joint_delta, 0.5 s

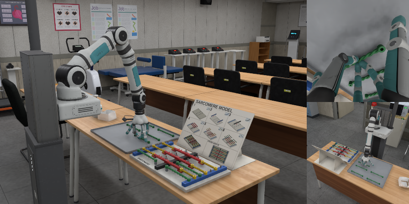R joints -17 52 111 -10 18 21, 502 119 740, 0 -6 -100, 100 9 0, 6, tips 0 -11 145, 108 -35 134, 6 10 145, -6 9 145, -108 -35 133. Torso joints 712. Base. Camera -332 -1441 1404, 50 83 -24, 86 -51 -1

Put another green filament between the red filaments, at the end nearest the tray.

R508441533512525480510t500528476i488504508m486478480r515478480l511504508 B500500500
